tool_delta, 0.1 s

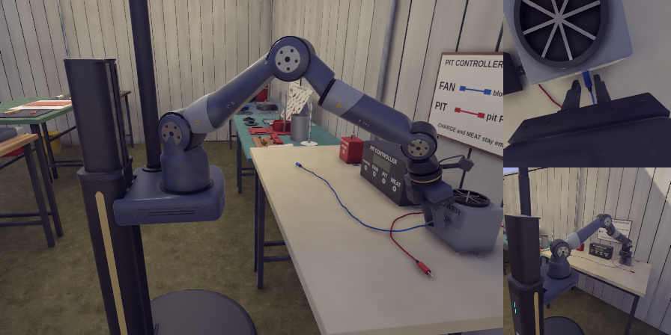R 454 384 668, 37 93 5, 12 1 -99, 27. Base. Camera 438, 0 35 94, 100 -1 0

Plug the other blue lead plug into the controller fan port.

R499500494 B500500500
